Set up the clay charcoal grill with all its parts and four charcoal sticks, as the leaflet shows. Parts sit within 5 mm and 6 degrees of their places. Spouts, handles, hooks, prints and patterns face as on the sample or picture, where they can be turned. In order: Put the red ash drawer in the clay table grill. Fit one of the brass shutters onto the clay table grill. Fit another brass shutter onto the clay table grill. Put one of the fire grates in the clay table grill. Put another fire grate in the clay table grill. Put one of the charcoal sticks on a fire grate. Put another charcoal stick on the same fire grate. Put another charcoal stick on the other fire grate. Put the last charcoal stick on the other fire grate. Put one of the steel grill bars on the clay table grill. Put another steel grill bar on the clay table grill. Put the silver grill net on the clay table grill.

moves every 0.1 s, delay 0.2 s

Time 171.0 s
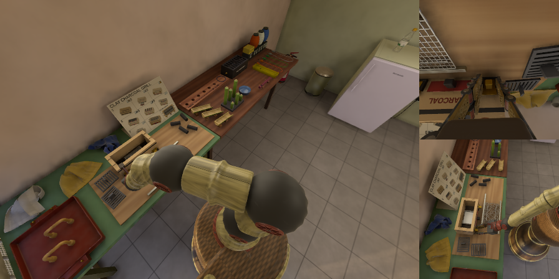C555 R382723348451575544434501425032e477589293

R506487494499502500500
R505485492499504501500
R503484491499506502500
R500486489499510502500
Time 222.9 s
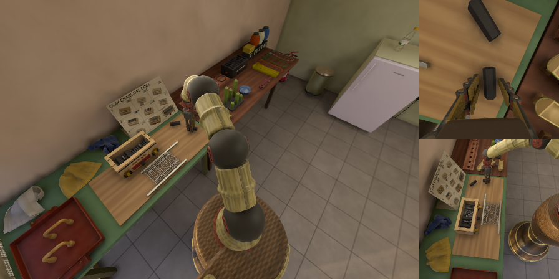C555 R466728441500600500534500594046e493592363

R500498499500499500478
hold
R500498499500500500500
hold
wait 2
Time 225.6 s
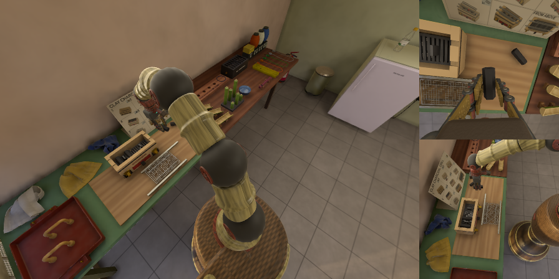C555 R423693412509599510551487585029e473569336

R453499466504506499500
R453498467504506499500
R456500469503506499500
R461503471503505499500
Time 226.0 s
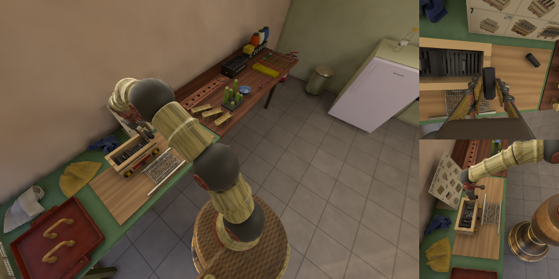C555 R403693398513598515557480579029e462571328

R470506477503504499500
R478506484502503500500
R489506491
R496505496
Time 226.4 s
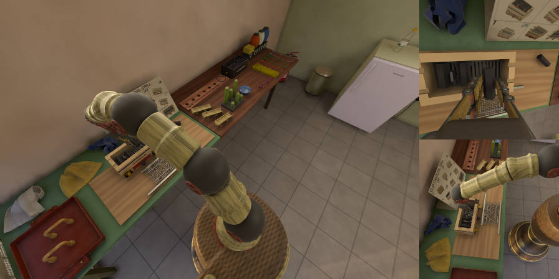C555 R387695387517597519562475574029e452577323

R501503499
hold
hold
hold
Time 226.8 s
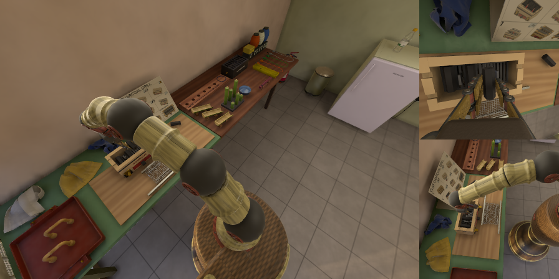C555 R383698384517597519564475573029e449579322

hold
hold
R503498501
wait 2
R502497500
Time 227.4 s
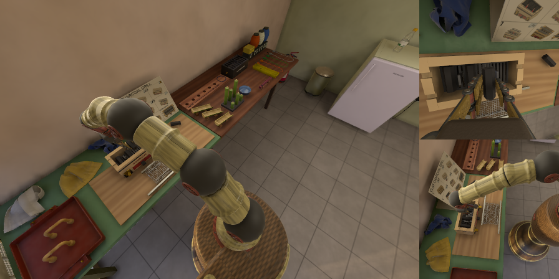C555 R383698385517597519564475573029e449579322

hold
R502499500
R502503500501500500500
R501509500
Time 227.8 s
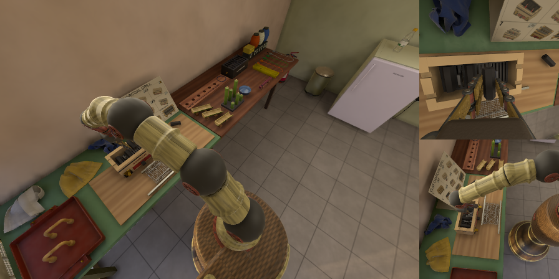C555 R383698385517597519564475573029e449579322

R501516500
R501521501
R503523501
R504521502
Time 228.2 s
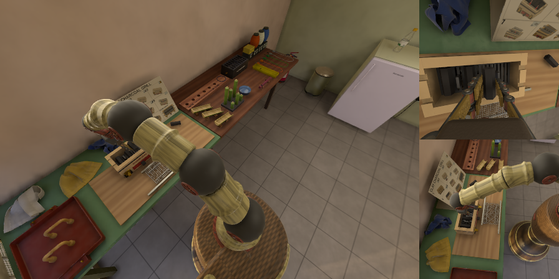C555 R383703385517597520564474573029e448581323

R504517501
R503513501
R503507500
R502502501
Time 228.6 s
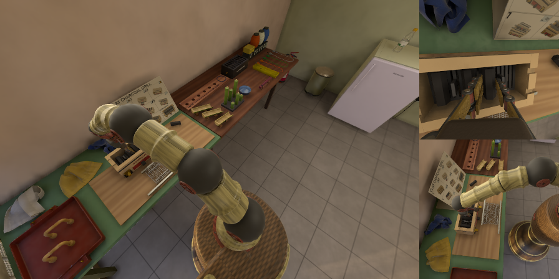C555 R384712386517597520564474573029e446586324

hold
R501498500
hold
hold
R501498500500500500510
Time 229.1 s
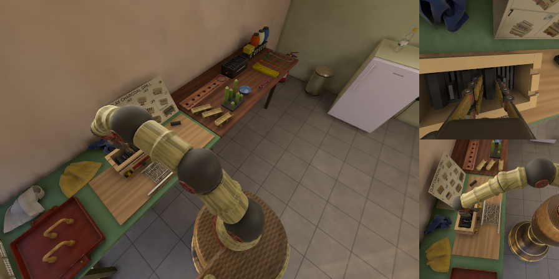C555 R384714386517597520564474573029e446588325

R501498500500500500505
hold
hold
R502497499
R502494499
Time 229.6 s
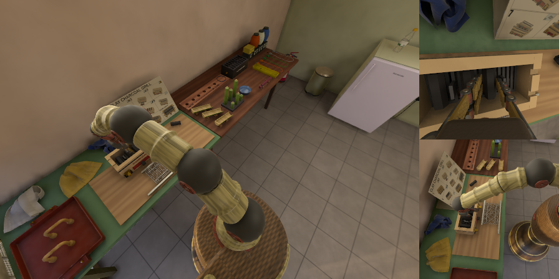C555 R384714386517597520564474573036e446588325

R501488499
R500481499
R500475498
R500470498
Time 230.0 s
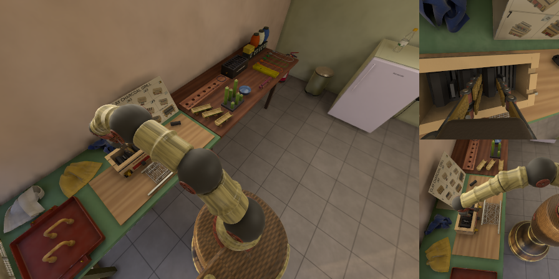C555 R384711386517597520564474573034e446587324

R502469501500499500500
R506472507499497500500
R514480514497495500500
R521487524496491500500
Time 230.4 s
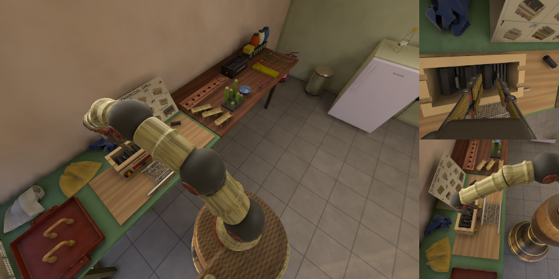C555 R384700386516597520563474573034e449581323

R529495532495488500500
R534501539495485500500
R537503542495484500500
R539503543494483501500
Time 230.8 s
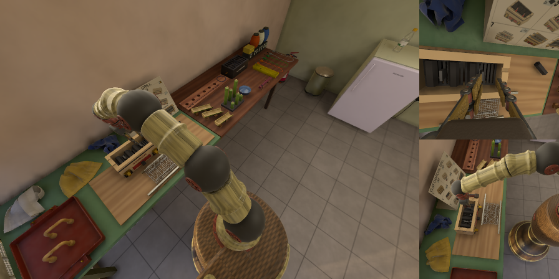C555 R393696396514598516552479583034e455577327

R539503544494483501500
R539503544495483501500
R538503544495483501500
R538502544496483502500
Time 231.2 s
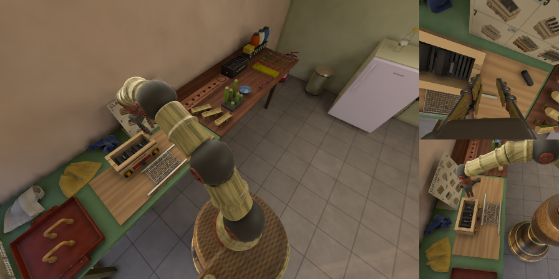C555 R408698414509599511531486594034e463578338

R538503544496483502500
R539505542496483502500
R537508542496483502500
R535513539497484502500
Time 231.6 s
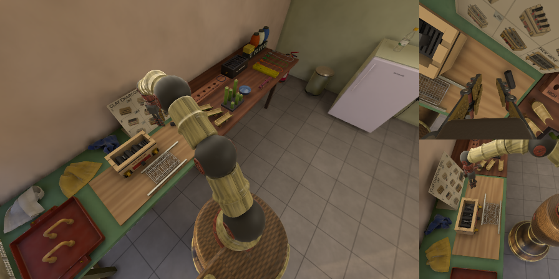C555 R423700432505600506507494600034e471582349

R531518535498486502500
R525520528498489502500
R519519520499491501500
R512514513500494501500
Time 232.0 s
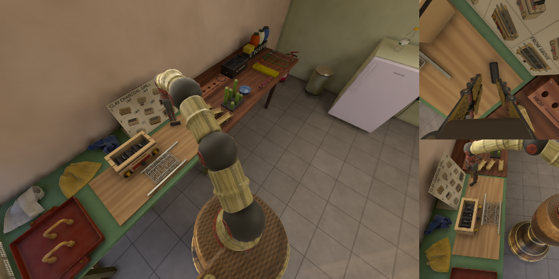C555 R437706447501600502486499599034e479591360

R507507506500497501500
R503502501
hold
hold
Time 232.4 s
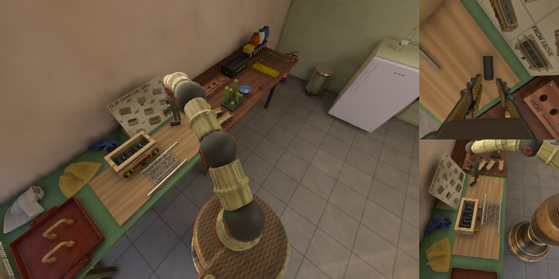C555 R442712453499600500478500598034e482599365

hold
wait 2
R499498498
R499498497
hold
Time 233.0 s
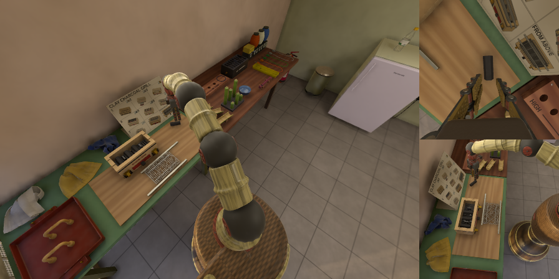C555 R441712453499600500479500598034e482599365

hold
hold
R500503498500500500512
R499510498
R499520498501499500500
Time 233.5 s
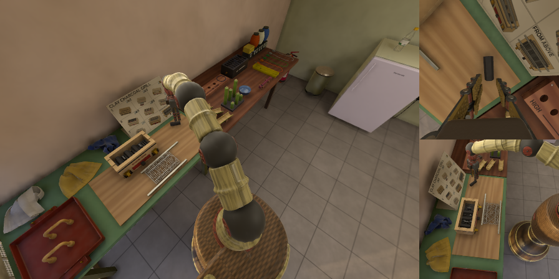C555 R441712452500600500479500598034e482599365

R499526498
R500526498
R500520499
R500511499
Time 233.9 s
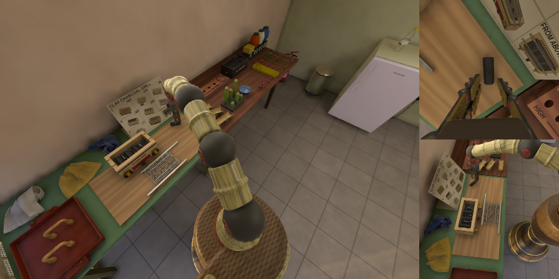C555 R441720452500600501478499597043e481604366

R501506498
hold
hold
hold
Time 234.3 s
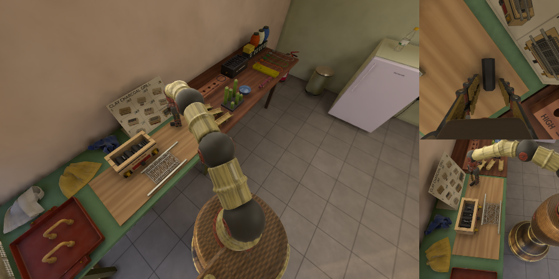C555 R441727452500600501478499597046e480608367

R500498498500500500478
hold
hold
hold
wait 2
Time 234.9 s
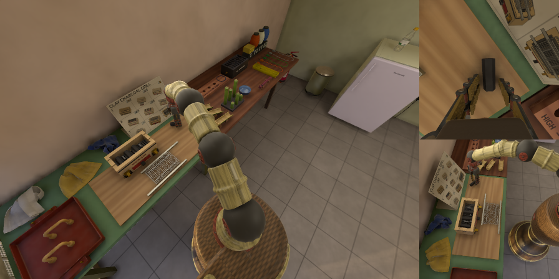C555 R441727452500600501478499597044e480608367

hold
hold
R500496499500500500494
R500493499
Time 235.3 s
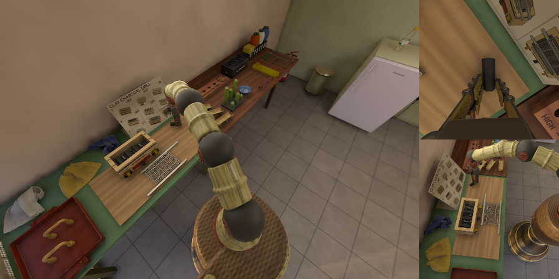C555 R441727452500600501478499597029e480608367

R499487498
R499481497500498499500
R496475494501495499500
R493471491501492499500
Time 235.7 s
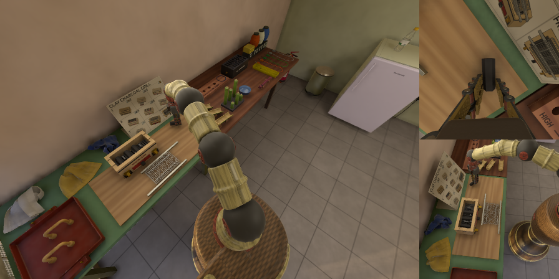C555 R440724452500600501478499597029e481607367

R490468488501488499500
R487468485501485498500
R485470483501482498500
R484471482501481498500
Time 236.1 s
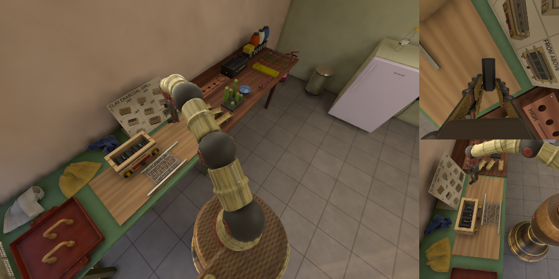C555 R437713449501600502465498593029e480598363

R483471482500480498500
R483471482500480497500
R484474481500480497500
R484477481501480497500
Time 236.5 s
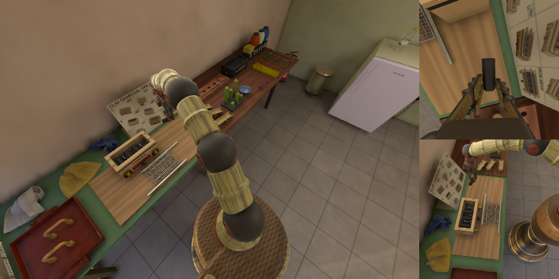C555 R431702442503600504440498580029e477589357

R484483481501480498500
R484488482500481497500
R484493482500481497500
R484496482500481497500
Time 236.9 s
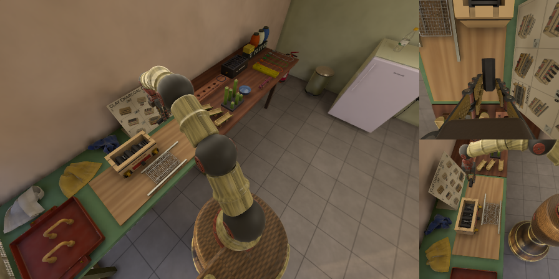C555 R424694435506600507420500560029e473582351

R484498482500480497500
R484497482500480497500
R484497482499480497500
R485498482499481497500
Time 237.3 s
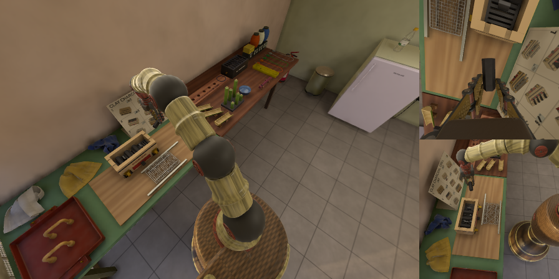C555 R417693428509599509407505536029e469580346

R485498482499481497500
R485499482500480496500
R484498482500480496500
R485498482499481496500
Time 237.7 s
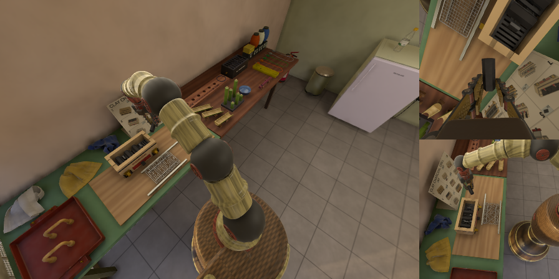C555 R410693421511599511401510509029e465579342

R485497482499481496500
R485498482499481496500
R485498482499481496500
R485498483498481496500
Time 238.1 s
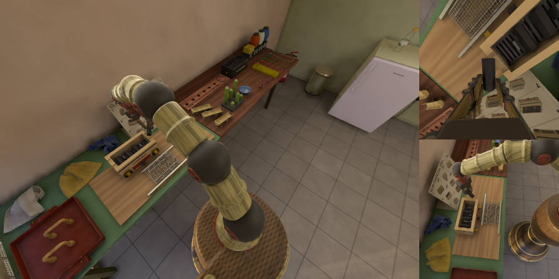C555 R403693414514598514403516481029e461578338

R485498483498480496500
R485498483498480496500
R486500483498482496500
R487502484499484496500
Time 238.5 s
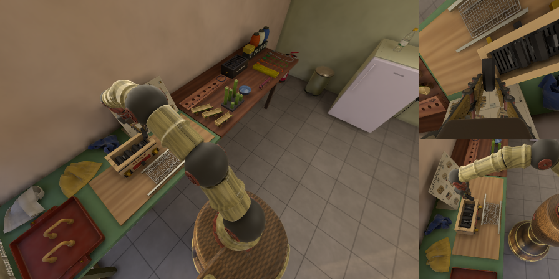C555 R396693407515597516414521454029e457579334

R490505487499486496500
R493506490499489497500
R496506494499493499500
R499505497
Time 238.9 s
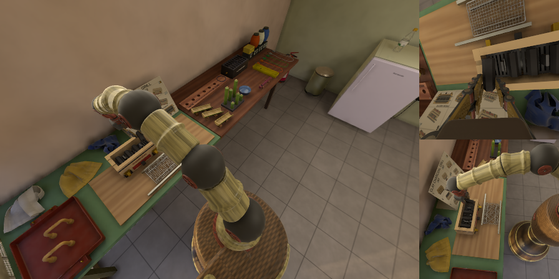C555 R391695401518597518427525436029e453580331

R501503499500499500500
R501501499
hold
hold
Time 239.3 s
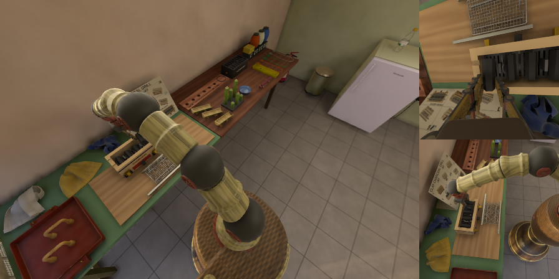C555 R389697400518597518431526433029e451581330

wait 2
R502498500
R503498501
R504498501
hold
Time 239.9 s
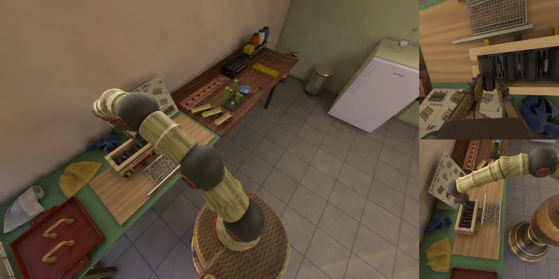C555 R389698400518597518430526433029e451582330

hold
hold
R501501500
R501504500
R500509500
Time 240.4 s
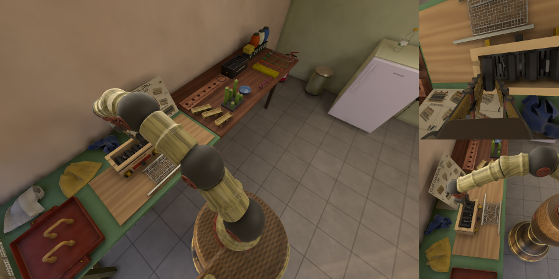C555 R390698400518597518430526433029e451581330

R500512500500499500500
R500513500
R501511500
R501510500
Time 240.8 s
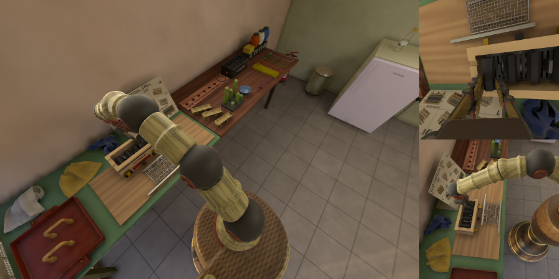C555 R389702400518597518431526432029e450584331

R502510500
R502511500500499500500
R503511500500497500500
R503511500500497500500
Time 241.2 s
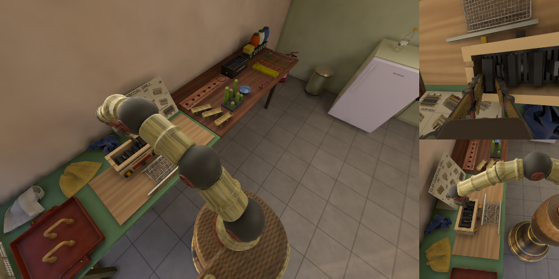C555 R389707401518597518431526432029e449587332

R503510500500498500500
R502507500
R502503500500499501500
hold
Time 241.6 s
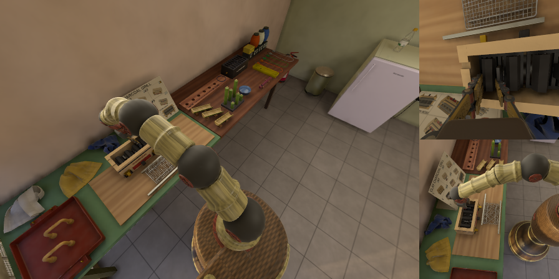C555 R390713401518597519434526430029e448590333

R502498499
hold
hold
hold
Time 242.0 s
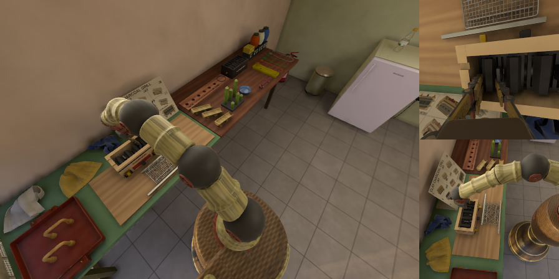C555 R390713401517597519434525429029e448590333

hold
R501498500500500500510
R501498500500500500505
hold
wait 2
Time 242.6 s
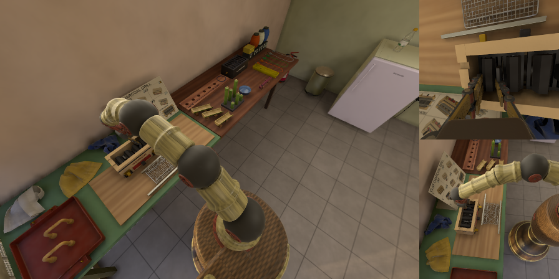C555 R390713401517597519434526429029e448590333

hold
R502496499
R502493499
R501488499
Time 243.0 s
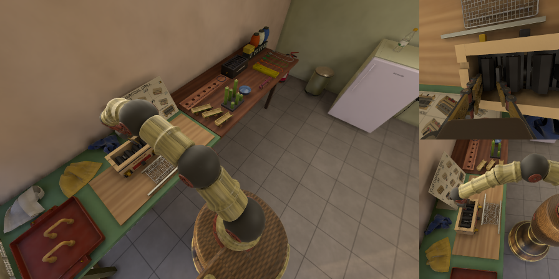C555 R390713401517597519434526429034e448590333

R500482499
R500475498
R499470498
R501468497500501500500
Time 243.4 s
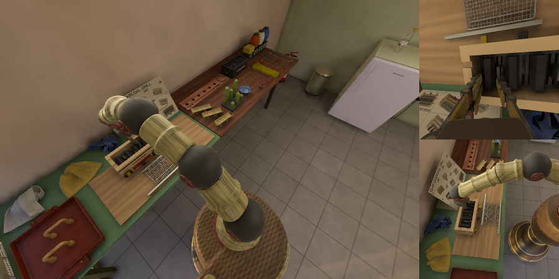C555 R389709400517597519434526429034e449588332

R505471497500503501500
R510476496500507502500
R516482496500510503500
R522488495500513504500
